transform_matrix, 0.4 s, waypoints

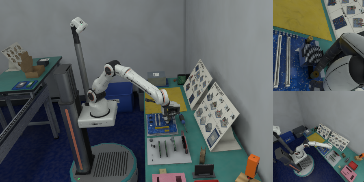R 612 -270 53, 1 -1 -100, 50 86 0, 9, tips 21 44 177, 22 87 178, 9 61 105, -14 57 94, -31 55 84. Base. Camera 514 -1717 1048, -7 89 -46, 100 3 -9
matrix: -0.865 0.502 0.014 0.612 0.502 0.865 -0.009 -0.270 -0.017 0.000 -1.000 0.053; gripper: 0.009; thumb: 0.021 0.044 0.177; index: 0.022 0.087 0.178; middle: 0.009 0.061 0.105; ring: -0.014 0.057 0.094; little: -0.031 0.055 0.084
base: 0.000 0.000 0.000

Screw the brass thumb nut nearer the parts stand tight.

matrix: -0.826 0.564 0.012 0.611 0.564 0.826 -0.012 -0.268 -0.017 -0.003 -1.000 0.053; gripper: 0.011; index: 0.021 0.091 0.179; little: -0.030 0.055 0.084
